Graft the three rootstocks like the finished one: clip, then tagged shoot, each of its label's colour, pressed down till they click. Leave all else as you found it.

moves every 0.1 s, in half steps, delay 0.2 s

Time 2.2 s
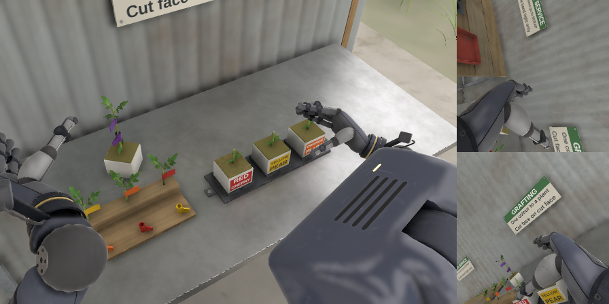C547 R550672429402504482482465592096t515488623i521606624m504606625r487607622l472604602e599717346 L434609359500489599593462496096t515512623i521394624m504394625r487393622l472396602e423674294

hold
R500494500 L500494500
R500482500e500482500 L500482500e500482500
R500466500e499464499 L500468500e500468497
R500454500e500456500 L501454499e500456500
R501448499e503456503 L501446499e499448507
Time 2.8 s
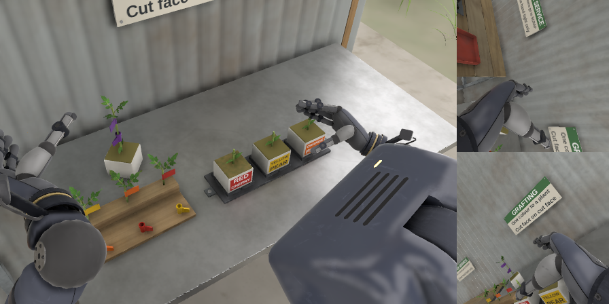C547 R550668429402504482482465592096t515488623i521606624m504606625r487607622l472604602e599713346 L434605359500489599593462496096t515512623i521394624m504394625r487393622l472396602e423670294

R500450500e503456503 L500450500e499450507
R500458500e500458500 L500458500e500458500
R500460500e499458499 L500460500e501460499
R500458500e499458499 L499458499e500458500
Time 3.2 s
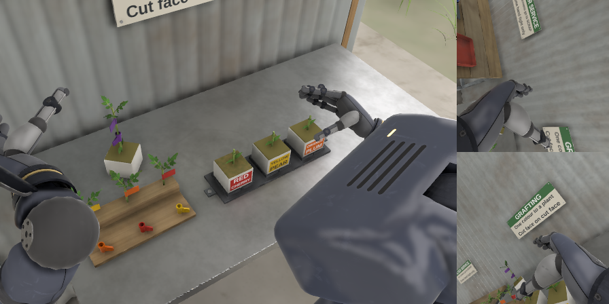C547 R550659429402504482482465592096t515488623i521606624m504606625r487607622l472604602e600706346 L434595359500489599593462496096t515512623i521394624m504394625r487393622l472396602e423662295

R500464500e497460497 L500464500e500464494
R500478500e497468494 L500478500e502478490
hold
hold
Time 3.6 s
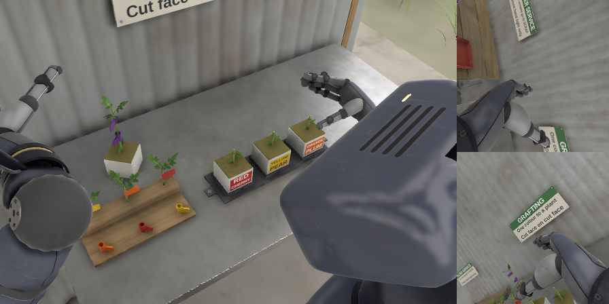C547 R550650429402504482482465592096t515488623i521606624m504606625r487607622l472604602e599695346 L434587359500489599593462496096t515512623i521394624m504394625r487393622l472396602e423652294

hold
R500498500
hold
Rm500499500
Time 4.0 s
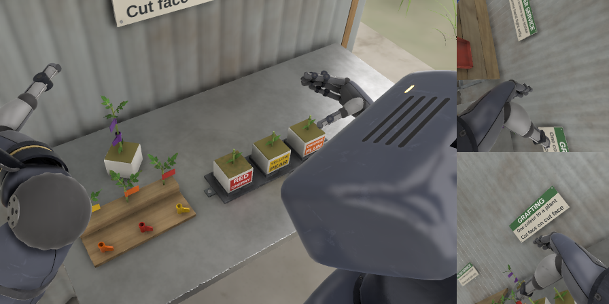C547 R550650429402504482482465592096t515488623i521606624m504606625r487607622l472604602e599695346 L434587359500489599593462496096t515512623i521394624m504394625r487393622l472396602e423652294

Ri498500500m500488501r500494501l500499500
Ri496500500m500457488r500467498l502482507
Ri495500500m502442464r502438474l505451500
Rm502455454r502444453l507437475
Ri498500500m502479464r503468451l505454452
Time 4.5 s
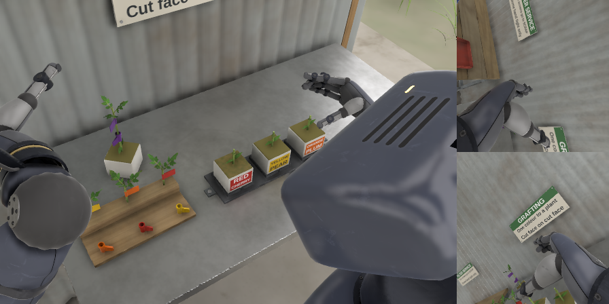C547 R550650429402504482482465592088t515488623i518605624m504577621r487586622l473594607e599695346 L434587359500489599593462496096t515512623i521394624m504394625r487393622l472396602e423652294

Rm501495484r502492471l503482460
Rm500498493r500499490l500500480
Rm500500496l501500496
R489506494499500499500t500507501i499493501m500500497r500501496l501501497
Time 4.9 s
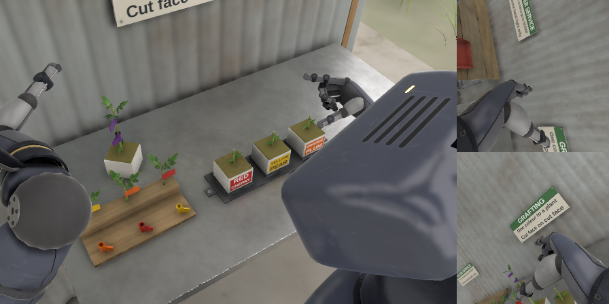C547 R550650429402504482482465592072t515488623i516605624m506544578r490540571l478538564e599695346 L434587359500489599593462496096t515512623i521394624m504394625r487393622l472396602e423652294

R468520484497502494500t500512501i499489501
R447532471497504489500t500513501i500488501l500501498e513506462
R430540462497506483500t500513500i500487500e523504455
R423544458493506479500t500513500i500487500e533498459
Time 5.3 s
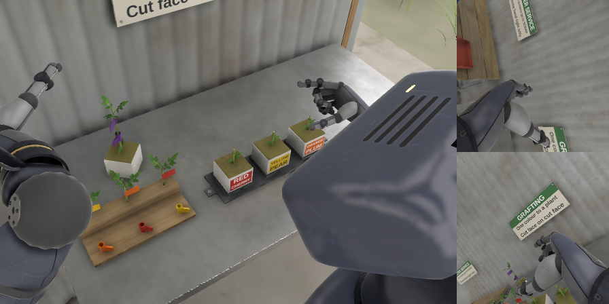C547 R546653427402506483482467593058t515497624i515596625m506544575r490540567l479539560e598696344 L434587359500489599593462496096t515512623i521394624m504394625r487393622l472396602e423652294

R418546457493508476500t500513500i500487500e524498465
R418548457493508473500t500513500i500487500
R417548458492508472500t500505500i500495500e497504483
R417546461490510470500t501522496i502478496m500500497r500500498l500500498e493502493
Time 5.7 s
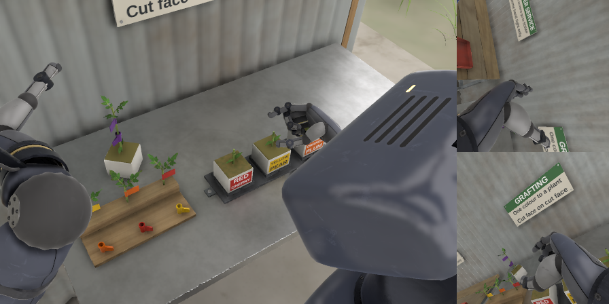C547 R526665417404524487481475595033t515514624i515579625m506544575r490540566l479539560e604696334 L434587359500489599593462496096t515512623i521394624m504394625r487393622l472396602e423652294

R420548461490510470500t500502500i500498500m500500499r500500499l501500500e484504501
R420548464490510470500i500499500l501500500e476504507
R420552467492510469500t499493502i499508502m500500502r500500501l500500501e469504514
R421554468495510472500e466504519
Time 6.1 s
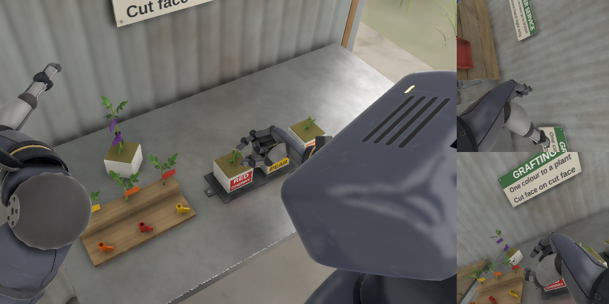C547 R508677408411544491484486598020t515522624i516570625m506544573r490540565l479539559e600697333 L434587359500489599593462496096t515512623i521394624m504394625r487393622l472396602e423652294

R423558469495508474500e466504522
R427560474493506479500e467500526
R437558481495506483500e473498529
R449552485496504487500e481498527
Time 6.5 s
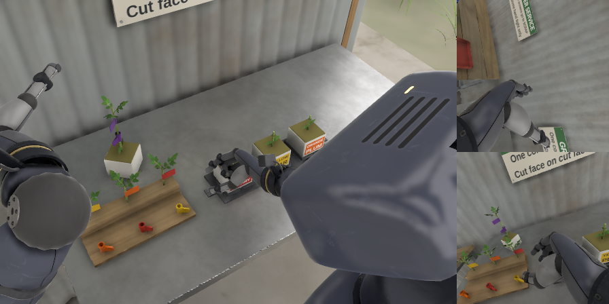C547 R493688402419558494487493599024t515519625i515574626m506544574r490540566l479539560e595698336 L434587359500489599593462496096t515512623i521394624m504394625r487393622l472396602e423652294

R463542491499502493500e491496525
R476530495e498496518
Re500498508
hold
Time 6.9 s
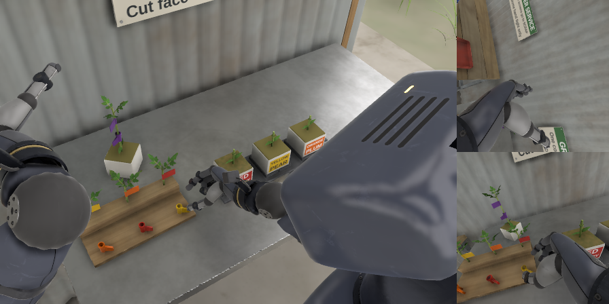C547 R483699399423564494489496599024t515519625i515574626m506544574r490540566l479539560e590697343 L434587359500489599593462496096t515512623i521394624m504394625r487393622l472396602e423652294

hold
R500500500
R497506497t500508500i500494500e501498504
R493516496e507496513
R487524496i500494500e504498513
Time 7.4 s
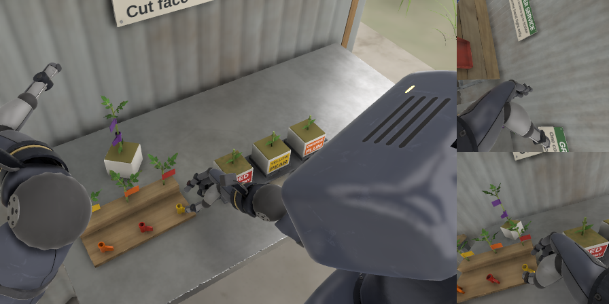C547 R483699399423564494489496599024t515519625i515574626m506544574r490540566l479539560e591697343 L434587359500489599593462496096t515512623i521394624m504394625r487393622l472396602e423652294

R482528496t500506500i500494500e494500503
R482526496t500506500i500494500e489502497 L500500500
R484522496i500494500e491500503
R490514498t500506500i500493500e496498507
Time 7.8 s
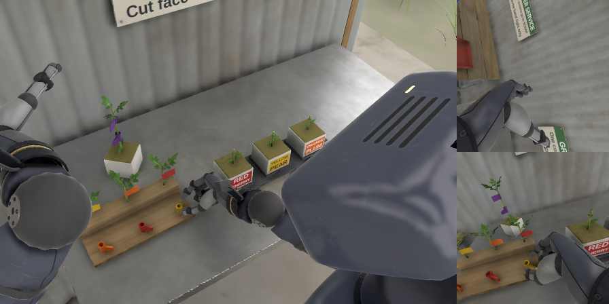C547 R479705398423564494489496599011t515529625i515566626m506544574r490540566l479539560e590697344 L434587359500489599593462496096t515512623i521394624m504394625r487393622l472396602e423652294

R497506500t500506500i501493500e499498504
Rt500506500i501493500e500500503
Ri501494500
Rt500506498i501493498m500500499r500500499
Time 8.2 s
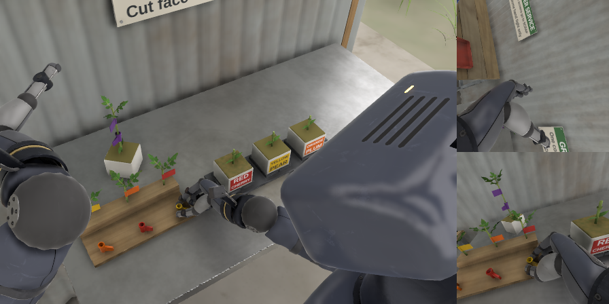C547 R477707398423564494489496599002t515535625i516559626m506544574r490540566l479539560e590696345 L434587359500489599593462496096t515512623i521394624m504394625r487393622l472396602e423652294

Rt501512495i502488495m500500497r500500497l501500498
Rt502516493i503485493
Ri502486494m500500497r500500497l501500497
Rt501516495i502484494m500500497r500500497l501500497
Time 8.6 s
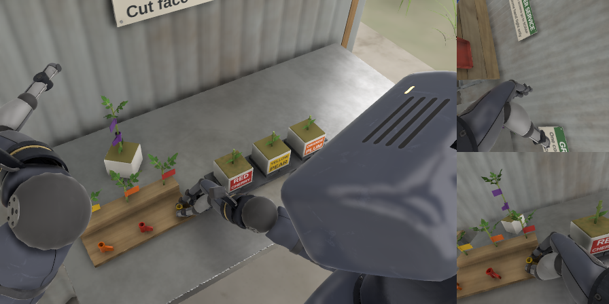C547 R478707398423564494489496599000t515536625i516557626m506544573r490540565l479539559e590696345 L434587359500489599593462496096t515512623i521394624m504394625r487393622l472396602e423652294

Rt501510497i501489496m500500497r500500497
Rt501507499i501493498m500500497r500500497l500500498
Rm500500497r500500497l500500498
R500498500m500500497r500501498l500501498
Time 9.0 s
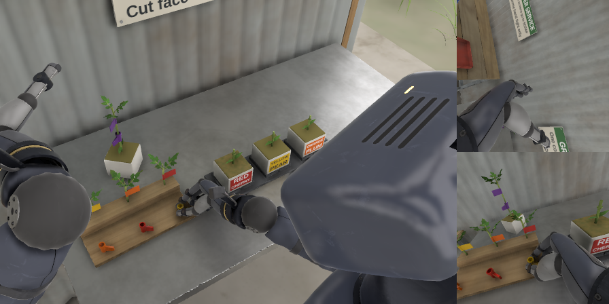C547 R477707398423564494489496599000t515537624i516556626m506544570r490540561l479539556e590697345 L434587359500489599593462496096t515512623i521394624m504394625r487393622l472396602e423652294

R500486500m500500497
R500472500
R501460501r499501499l500501499
R507448504
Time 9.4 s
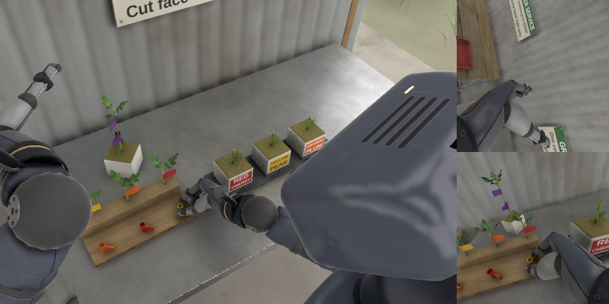C547 R478706398423564494489496599000t515537625i516557626m506544566r491541559l479540553e590696346 L434587359500489599593462496096t515512623i521394624m504394625r487393622l472396602e423652294

R521432513
R538422522499502499500
R552422530500506500500e521484538
R563430539500510500500e528484537
